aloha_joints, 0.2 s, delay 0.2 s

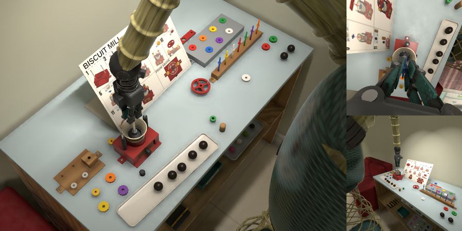R joints 134 -14 18 108 -10 -24 -48, 677 33 1001, 0 1 -100, -98 18 0, 13. Torso joints 792. Base. Camera 146 552 2062, 33 -46 -83, -81 -58 0
[2.336, -0.247, 0.321, 1.885, -0.166, -0.413, -0.839, 0.12, 0.792, 0.000, 0.000, 0.000]

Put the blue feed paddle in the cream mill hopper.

[2.305, -0.265, 0.307, 1.876, -0.170, -0.387, -0.832, 0.00, 0.792, 0.000, 0.000, 0.000]
